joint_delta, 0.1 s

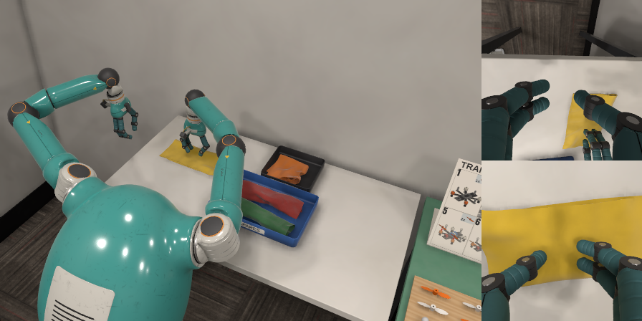R joints 132 15 -83 43 102 -89 -29, 595 111 45, 1 3 -100, 9 100 3, 34, tips 0 -26 146, 12 25 147, -12 25 147. L joints 108 99 -59 107 -70 88 36, 499 333 120, 13 -17 -98, 99 -1 13, 28, tips 0 23 145, 12 -22 147, -12 -22 147. Torso joints 319. Base. Camera -632 -590 1163, 71 29 -64, 42 -91 5

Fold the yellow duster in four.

R494478501455501492461499t500500500i500500500m500500500 L500496500486507511489501t500500500i500500500m500500500 B500500500
